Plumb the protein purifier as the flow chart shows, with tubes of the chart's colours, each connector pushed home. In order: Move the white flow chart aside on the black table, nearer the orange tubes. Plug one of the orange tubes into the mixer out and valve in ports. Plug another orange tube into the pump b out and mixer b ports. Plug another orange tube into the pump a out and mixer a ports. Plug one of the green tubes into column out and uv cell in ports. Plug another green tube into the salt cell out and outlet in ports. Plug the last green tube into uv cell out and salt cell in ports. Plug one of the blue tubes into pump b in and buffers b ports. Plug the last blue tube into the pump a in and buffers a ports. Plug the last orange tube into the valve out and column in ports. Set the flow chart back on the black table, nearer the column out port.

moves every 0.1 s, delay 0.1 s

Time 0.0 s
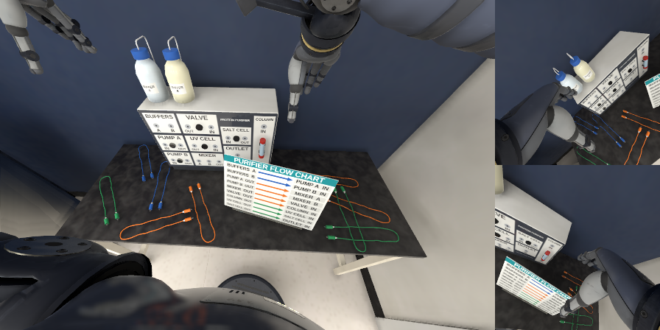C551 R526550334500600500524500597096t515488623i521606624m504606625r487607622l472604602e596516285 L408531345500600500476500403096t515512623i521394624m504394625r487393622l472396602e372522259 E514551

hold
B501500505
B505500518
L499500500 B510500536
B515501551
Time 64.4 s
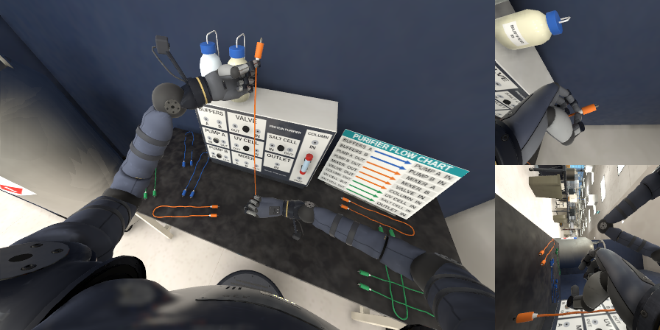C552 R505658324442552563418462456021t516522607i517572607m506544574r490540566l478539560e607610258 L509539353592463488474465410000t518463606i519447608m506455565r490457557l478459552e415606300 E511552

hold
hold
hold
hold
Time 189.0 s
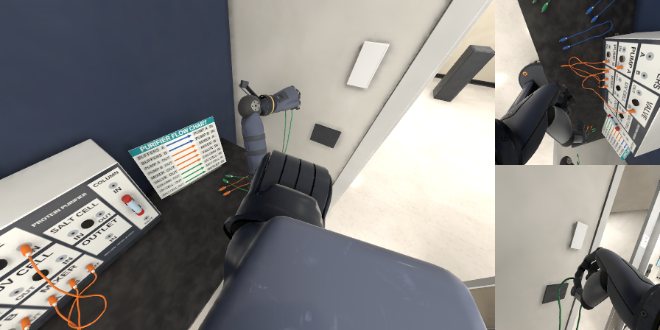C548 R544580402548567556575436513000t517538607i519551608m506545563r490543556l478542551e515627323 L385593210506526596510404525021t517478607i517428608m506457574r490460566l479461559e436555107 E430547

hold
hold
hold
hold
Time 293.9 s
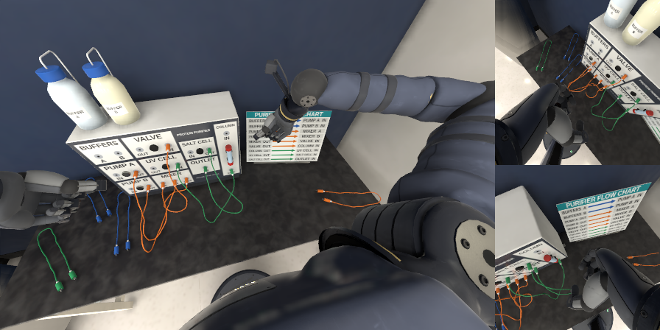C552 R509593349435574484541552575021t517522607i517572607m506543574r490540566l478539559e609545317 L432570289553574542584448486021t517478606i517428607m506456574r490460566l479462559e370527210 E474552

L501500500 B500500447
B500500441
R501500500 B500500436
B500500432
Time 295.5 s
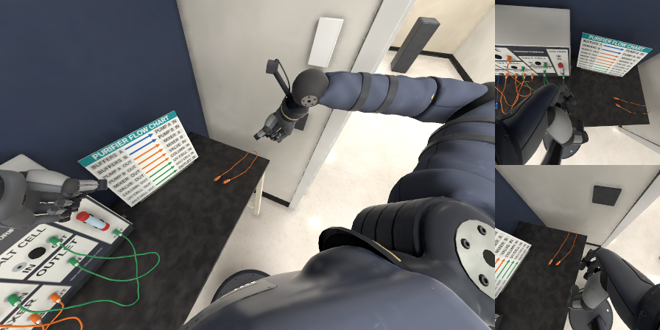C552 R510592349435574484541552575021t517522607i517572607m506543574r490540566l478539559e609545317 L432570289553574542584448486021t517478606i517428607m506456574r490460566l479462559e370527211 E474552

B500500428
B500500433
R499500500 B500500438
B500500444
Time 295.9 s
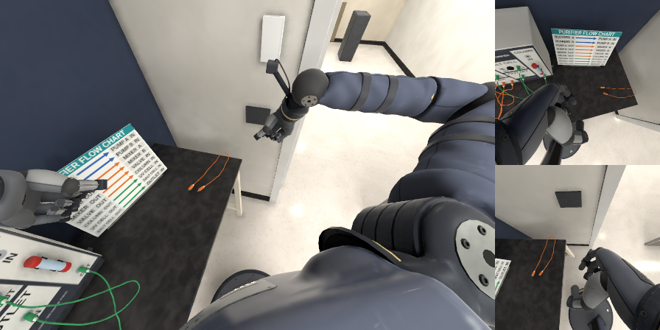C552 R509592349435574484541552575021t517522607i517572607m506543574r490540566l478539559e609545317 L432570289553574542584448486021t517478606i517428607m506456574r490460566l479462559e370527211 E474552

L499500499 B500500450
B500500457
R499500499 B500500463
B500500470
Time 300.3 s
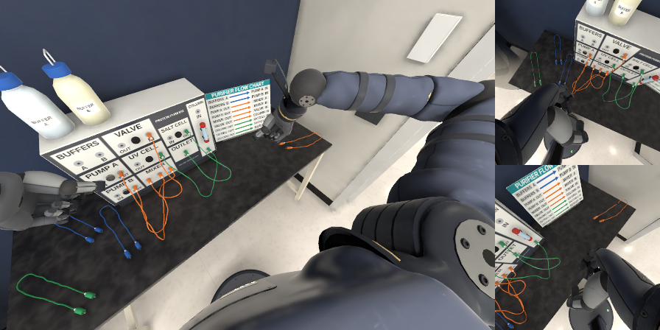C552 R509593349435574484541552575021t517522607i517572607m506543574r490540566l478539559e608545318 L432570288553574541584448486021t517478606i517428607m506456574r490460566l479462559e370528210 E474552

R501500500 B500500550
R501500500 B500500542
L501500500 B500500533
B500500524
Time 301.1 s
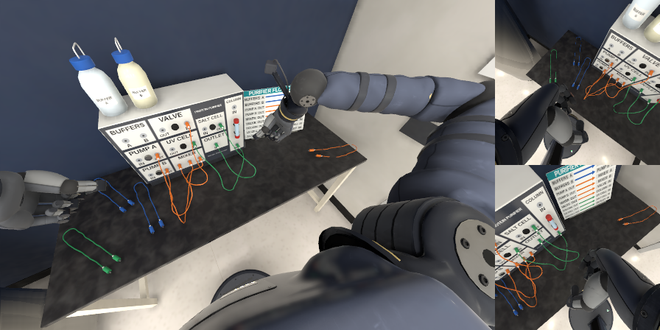C552 R509593349435574484541552575021t517522607i517572607m506543574r490540566l478539559e608545317 L432570288553574542584448486021t517478606i517428607m506456574r490460566l479462559e370527210 E474552

hold
hold
hold
R500501500 L500501500
R500506500e500506500 L500506500e500506500
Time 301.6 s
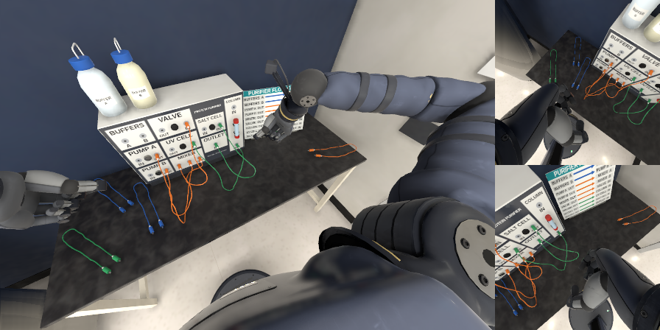C552 R509593349435574484541552575021t517522607i517572607m506543574r490540566l478539559e608545317 L432570289553574542584448486021t517478606i517428607m506456574r490460566l479462559e370527211 E474552

R500513500e500513500 L500513500e500513500
R500519500e500519500 L500519500e500519500
R500524500e500521500 L500524500e500522500
R500527500e500523500 L500527500e499524500
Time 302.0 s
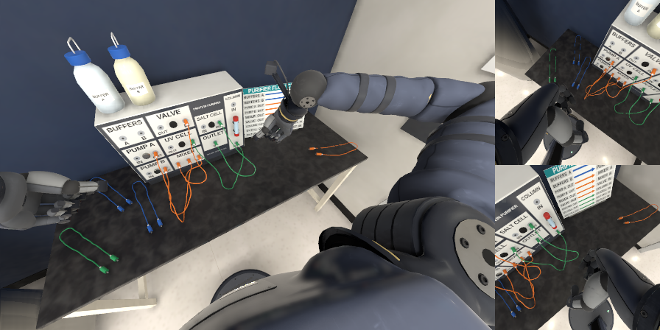C552 R509593349435574484541552575021t517522607i517572607m506543574r490540566l478539559e608547317 L432571289553574541584448486021t517478606i517428607m506456574r490460566l479462559e370529211 E474552

R500524500e500523500 L500524500e499523500
R500520500e500522500 L500521500e500521500
R500520500e500521500 L500520500e500521500
R500521499e500521500 L500520500e500521500
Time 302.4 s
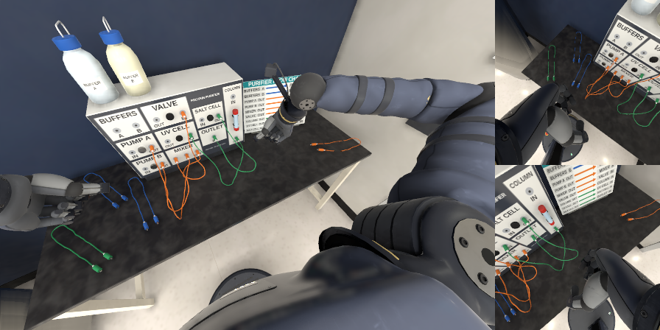C552 R509594349435574484541552575021t517522607i517572607m506543574r490540566l478539559e608547317 L432572289553574541584448486021t517478606i517428607m506456574r490460566l479462559e370529211 E474552

R500520499e500521500 L500520500e500521500
R500521500e500521500 L500521500e500521500
R500522500e500521500 L500521500e500521500
R500521500e500521500 L500521499e500521500
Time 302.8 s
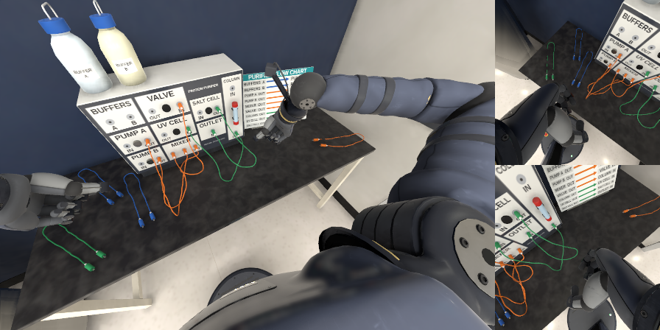C552 R509594349435574484541552575021t517522607i517572607m506543574r490540566l478539559e608547317 L432572289553574541584448486021t517478606i517428607m506456574r490460566l479462559e370529211 E474552

R500519500e500520500 L500519499e500520500
R500518500e500519500 L500518500e500519500
R500517500e500519500 L500517500e501519500
R500513500e500517500 L500513500e501516499
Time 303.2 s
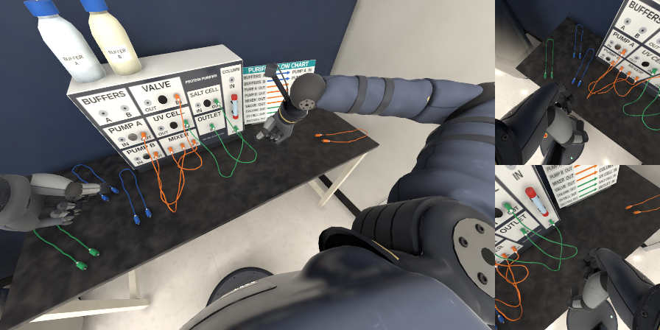C552 R509594349435574484541552575021t517522607i517572607m506543574r490540566l478539559e608547317 L432572289553574541584448487021t517478606i517428607m506456574r490460566l479462559e370529211 E474552

Re500510500 Le501508499
hold
hold
hold
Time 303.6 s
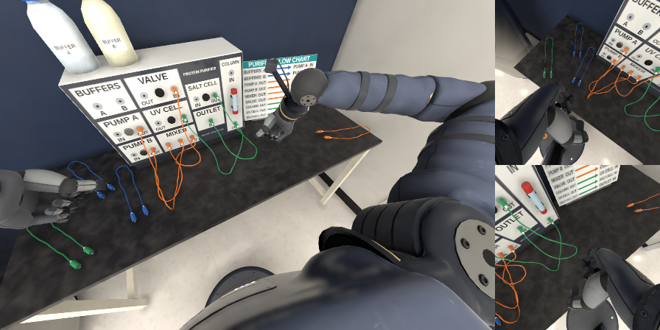C552 R509592349435574484541552575021t517522607i517572607m506543574r490540566l478539559e608545317 L432570289553574542584448486021t517478606i517428607m506456574r490460566l479462559e370527210 E474552

hold
R500501500 L500501500
E513500
E540500
E574500
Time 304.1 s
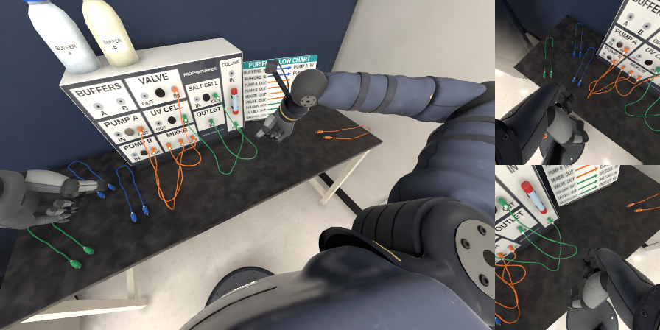C552 R512593349434574485543552574021t517522607i517572607m506543574r490540566l478539559e610545315 L433570290554574540584448484021t517478606i517428607m506456574r490460566l479462559e370527214 E476552

E604500
E623500
E626500
E612500
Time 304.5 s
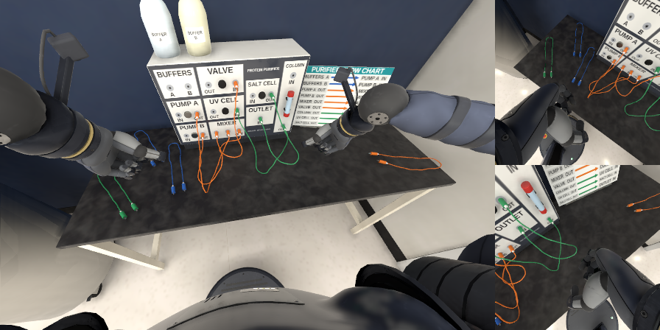C552 R560593333434574514570552549021t517522607i517572607m506543574r490540566l478539559e636545261 L465570313566574514570448451021t517478606i517428607m506456574r490460566l479462559e375527270 E500552

E583500
hold
hold
hold
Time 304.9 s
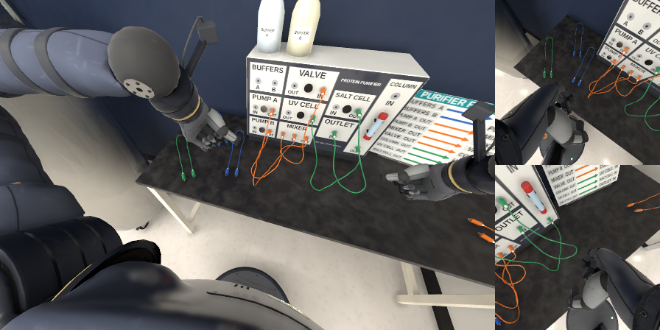C552 R592593307443574536582552523021t517522607i517572607m506543574r490540566l478539559e638545214 L495570321567574491549448430021t517478606i517428607m506456574r490460566l479462559e396527311 E520552

hold
hold
hold
hold
L499504504498495498500
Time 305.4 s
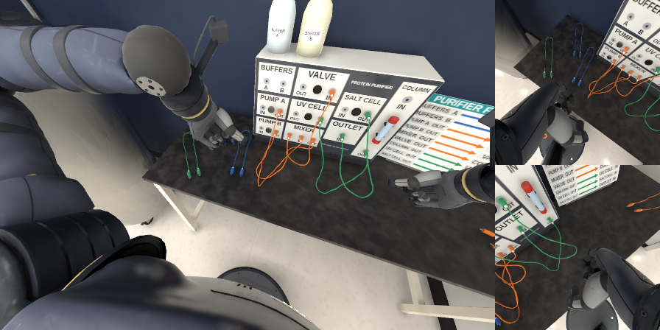C552 R593593306444574536582552522021t517522607i517572607m506543574r490540566l478539559e638545212 L496570321566574490548448429021t517478606i517428607m506456574r490460566l479462559e397527312 E521552

L499509508495489496500
L497516513491480492500
L494521517487472489500
L490525519484466488500
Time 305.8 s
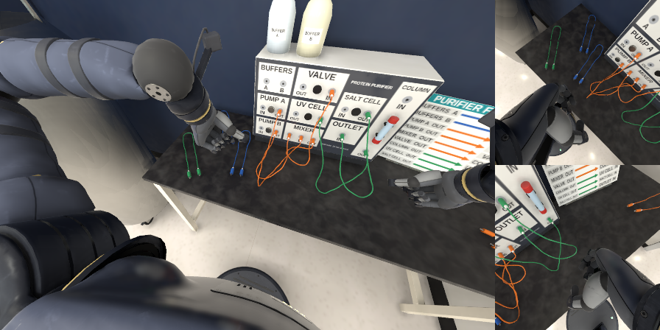C552 R593593306443574536582552522021t517522607i517572607m506543574r490540566l478539559e638545212 L495576326575566501558434452021t517478606i517428607m506456574r490460566l479462559e395532312 E521552

L487527519483463488500
L484527517482462488500
L483527515481462488500e488515490
L481526514481461489500e488513489
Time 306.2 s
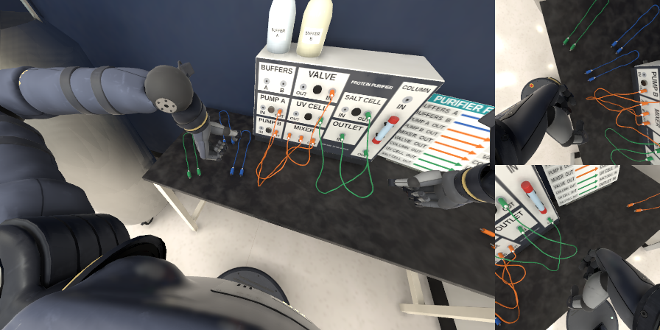C552 R593593306443574536582552522021t517522607i517572607m506543574r490540566l478539559e638545212 L489587335578556528557418505021t517478606i517428607m506456574r490460566l479462559e390540309 E521552

L480525513481461490500e488513489
L479525512480462491500
L478524511479462492500
L477523510479462493500
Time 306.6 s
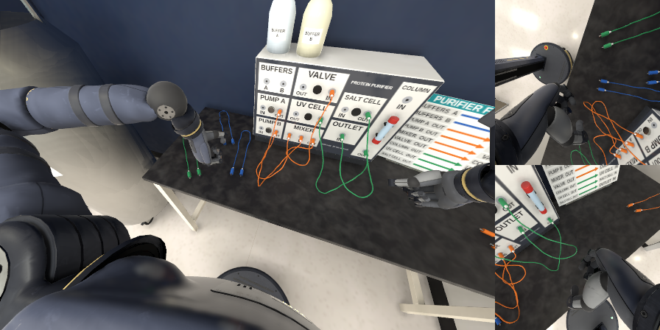C552 R593593306444574536582552522021t517522607i517572607m506543574r490540566l478539559e638545212 L479598341562558553527421555021t517478606i517428607m506456574r490460566l479462559e385546305 E521552

L477522510479462493500
L476521510479462493500
L475521510478462494500
L475521510477462495500
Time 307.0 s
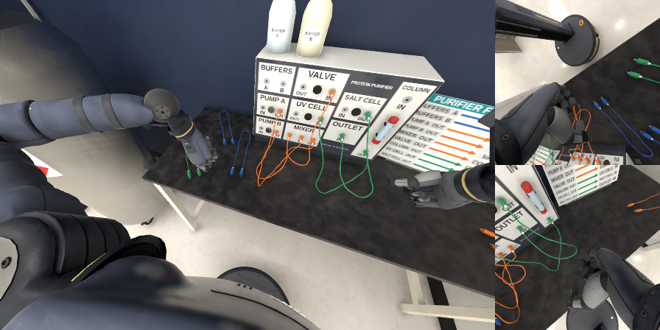C552 R593593306443574536582552522021t517522607i517572607m506543574r490540566l478539559e638545212 L468608346535572560480443580021t517478606i517428607m506456574r490460566l479462559e381550300 E521552

L475520511477463495500
L475520512477464495500
L475521512476464496500
L474521512475464496500
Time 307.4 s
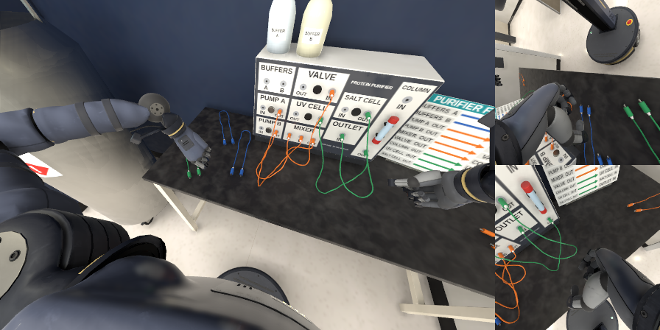C552 R593593306444574536582552522021t517522607i517572607m506543574r490540566l478539559e638545212 L456618350511589544434474570021t517478606i517428607m506456574r490460566l479462559e380552298 E521552

Re500500499 L474521512474464497500e502500502
L474521513473465497500e504499506
L475521515473466497500
L475522514473466498500
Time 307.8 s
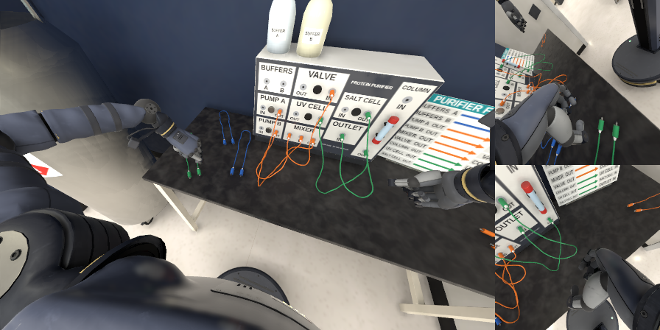C552 R593593306444574537582552522021t517522607i517572607m506543574r490540566l478539559e638545212 L445627354502600508405499532021t517478606i517428607m506456574r490460566l479462559e381552300 E521552

L475523514472467498500
L476523514471468498500
L478523513472469498500
L483522511475473499500
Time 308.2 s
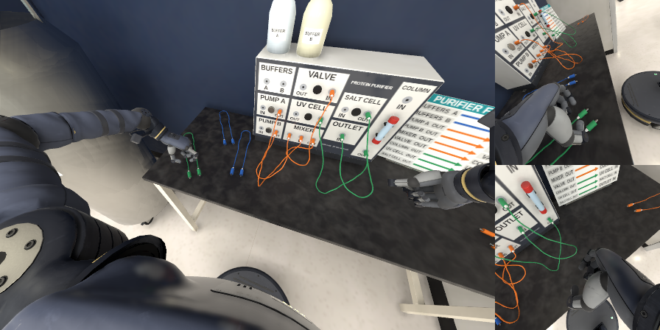C552 R593593306444574536582552522021t517522607i517572607m506543574r490540566l478539559e638545212 L435637358511594468402506482021t517478606i517428607m506456574r490460566l479462559e387556307 E521552

L487520508479478499500
L492518505486487499500
L496517502494494500500
L499511501
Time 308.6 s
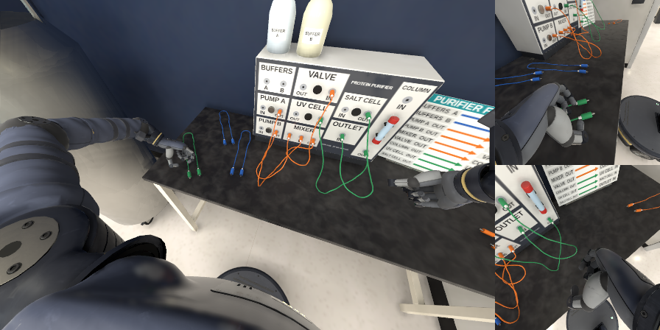C552 R593593306444574536582552522021t517522607i517572607m506543574r490540566l478539559e638545212 L431645360521585451408500460021t517478606i517428607m506456574r490460566l479462559e392562312 E521552

L500504500
hold
hold
L502503501t500496500i500504500
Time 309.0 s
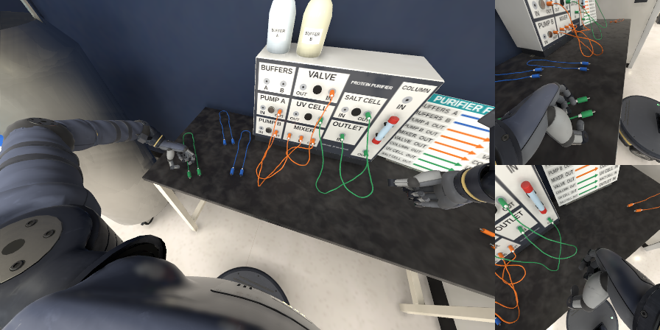C552 R593593306444574536582552522021t517522607i517572607m506543574r490540566l478539559e638545212 L431646360521585451408500460021t517478606i517428607m506456574r490460566l479462559e392562313 E521552

L504508501t500495500
L506514501i500505500
L506518501i501505500
L505519501
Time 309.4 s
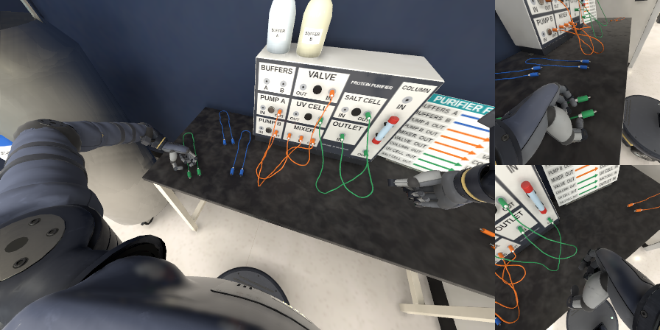C552 R593593306444574536582552522021t517522607i517572607m506543574r490540566l478539559e638545212 L434651361521585451408500460013t517473606i517433607m506456574r490460566l479462559e395565315 E521552

L502517500t501498500i501505500
L501513500t501498500i500505500
L500509500t500497500
Lt500497500i500505500
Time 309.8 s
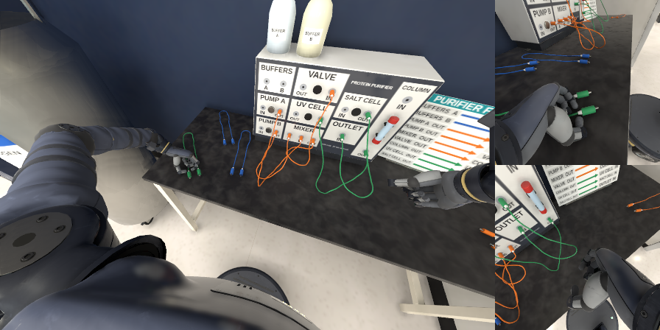C552 R593593306444574536582552522021t517522607i517572607m506543574r490540566l478539559e638545212 L434657361521585452408500460009t519471606i518439607m506456574r490460566l479462559e398569317 E521552

L500504499t499496500
Lt499496500i500504500
Lt499496500i501504500
Lt499496501i501504501
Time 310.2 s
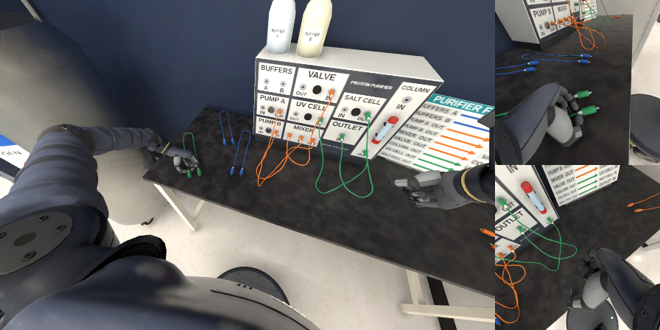C552 R593593306443574536582552522021t517522607i517572607m506543574r490540566l478539559e638545212 L434657361521585452408501460003t519468606i519443607m506456574r490460566l479462559e398569317 E521552

L499503499t499496501i501504501
L499500499499501500500t499496500i500504500e502497502
L500496499t498496500i500505500
L501491500t499500499i500502499
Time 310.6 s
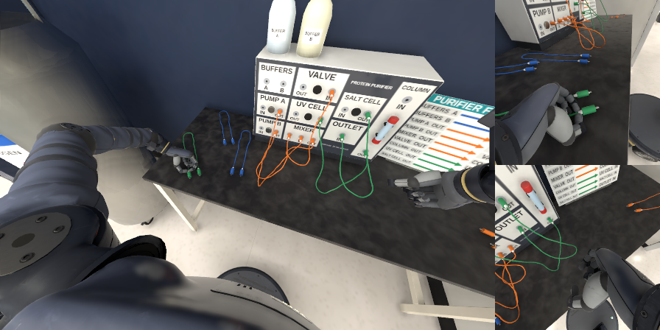C552 R593593306444574536582552522021t517522607i517572607m506543574r490540566l478539559e638545212 L434656361521585451408500461000t518465607i519447609m506456574r490460566l479462559e398568317 E521552

L500487499t500496497i501504497m500500498r500500499l500499499
L499490499i501505497m500500497r500500497l501500497
Lt500495498m500500497
Lm500500497r500500497l501500497
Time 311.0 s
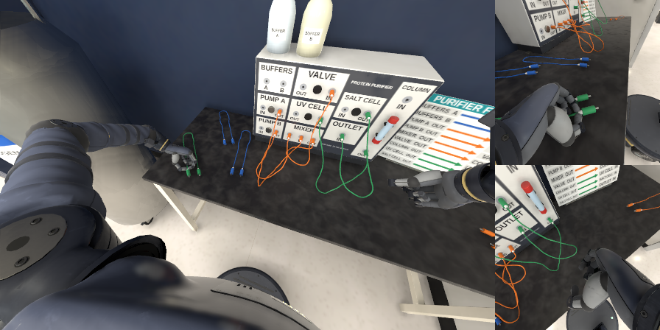C552 R593592306444574536582552522021t517522607i517572607m506543574r490540566l478539559e638545212 L434652361521585451408500461000t518465606i519448608m506456572r490460563l479461557e397565316 E521552

Lm500500497r500500497
Lm500500497l500499498
R498501502501499499500 L500496500m500500497r500499497
R495506508503497498500 L501486500501499499500
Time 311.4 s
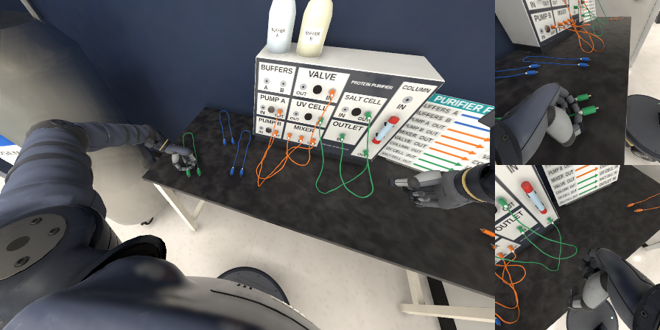C552 R593593306444574537583552522021t517522607i517572607m506543574r490540566l478539559e638545213 L434652361521585451408500461000t518465606i519448608m507456568r490460560l479460554e396565316 E521552

R489512516506493494500 L503474501501498497500m500500497l500499499
R482518524512487489500 L508462503502496494500
R475522528518481484500 L516454505503494491500r499499499l500499499
R469524527522475482500 L527449509504493488500
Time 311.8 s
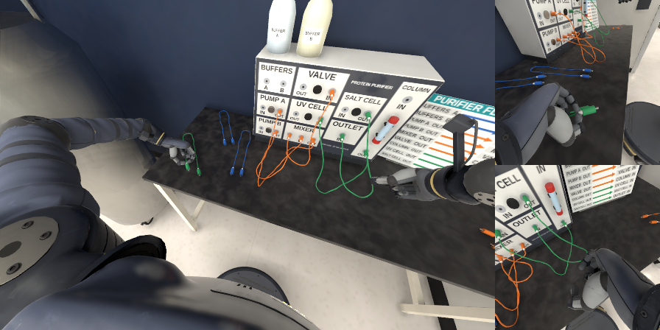C552 R586600316448576539583534545021t517522607i517572607m506543574r490540566l478539559e638547222 L438637362530584455411509456000t518465606i519448608m507456565r490459559l479459553e390559310 E521552

R465524524523472481500 L536450511504492486500
R462523520524470482500e498519525 L542454513503491485500
R460522516524470482500 L545457515502491485500t500495498i501505497
R459520511524469483500 L547460515501490484500m500499500
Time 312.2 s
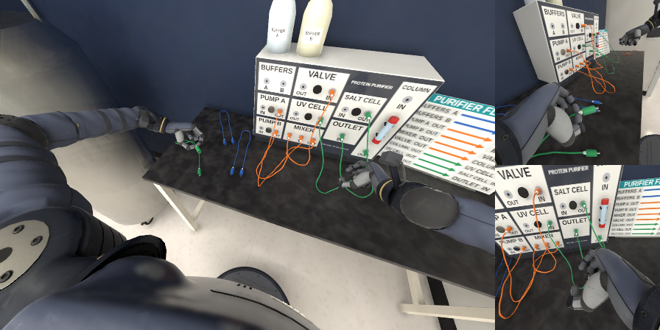C552 R570610325451576543558492581021t517522607i517572607m506543574r490540566l478539559e637555232 L456616368552577465421529446000t518464606i519448608m507456565r490458558l478459553e387556307 E521552

R457518506524469483500 L548462515500489483500t500494497m500499499r500499499l500500499e505498506
R456517501525469483500 L548463514498489482500i501506497r500499498
R455516499525469484500 L548462513497488480500t500493497i501507496m500500498l500499499
R455516497525470484500e490535510 L547462512494487478500t500492496l500499499
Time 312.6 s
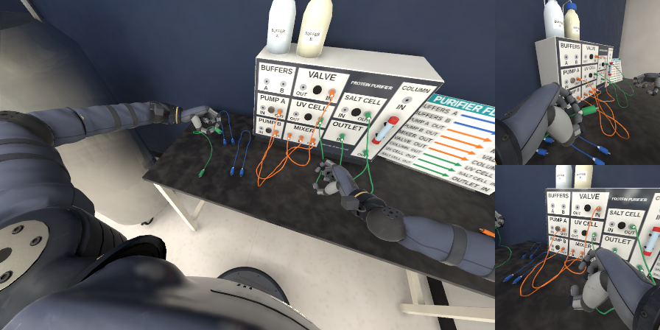C552 R551617326448572546511452587021t517522607i517572607m506543574r490540566l478539559e634569238 L478600375576560474441546434000t518464607i519449608m507455564r490457557l478459552e389557310 E521552

R454515495525472484500e487536511 L544460510491486476500t501491496i502508495
R454514494525474485500e485537510 L539457507487486475500
R454514494524476485500e483535512 L533454502483487473500
R454514493525477484500e481528518 L524452496479489473500r500499499
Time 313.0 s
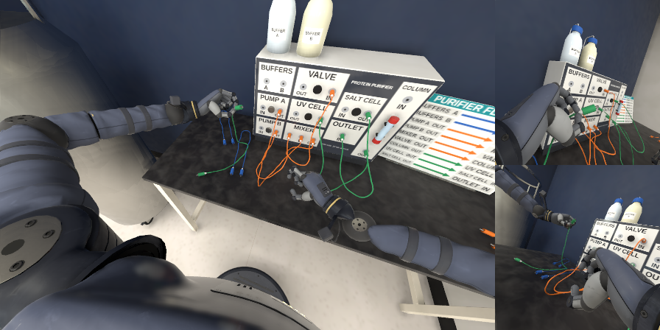C552 R531623324445567551467427560021t517522607i517572607m506543574r490540566l478539559e628583243 L496579379596524483473548416000t518464607i519449608m507455563r490457557l478458551e391561312 E521552

R451515493526478482500 L515452490475491474500
R447516494528478480500 L507452484473495476500
R444517495529479479500 L501453477472499478500
R444518496529482477500 L498452472472503481500t500494497i501506497
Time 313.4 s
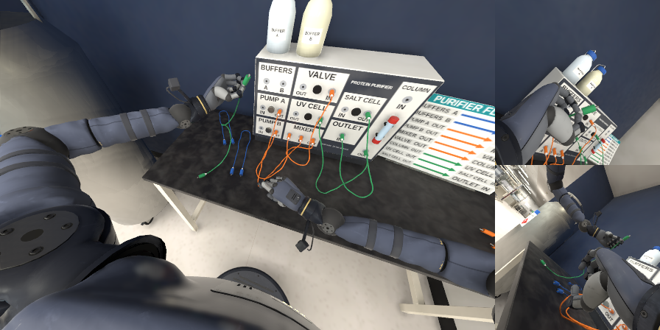C552 R509630322446560559434427513021t517522607i517572607m506543574r490540566l478539559e617590257 L500558372598484490493518402000t518464607i519449608m507455563r490456556l478458551e388565307 E521552

R449517497527485477500 L497453468472506483500t500495497i501505497
R459514498523488479500 L498454465475509486500t500495498m500500501r500501500
R471510499519491482500 L499456464478512489500r500501501l501501501
R483507499514494486500 L500458465481513492500
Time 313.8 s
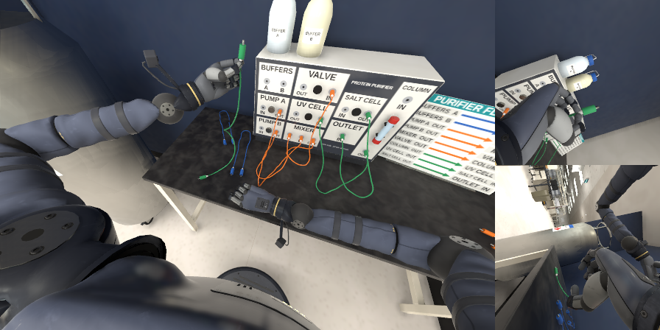C552 R491636322452553569415452477021t517522607i517572607m506543574r490540566l478539559e605599264 L499537358591460489481484403000t518464607i519449608m507455563r490457556l478458551e382559301 E521552

R492503500509497490500 L501461467484513494500t500494497
R498501500 L503464470487514496500i501506496
R500500500 L504466474489514498500t500492496i501507496r500499499l500499499
L504466480492514499500i502508495m500500499
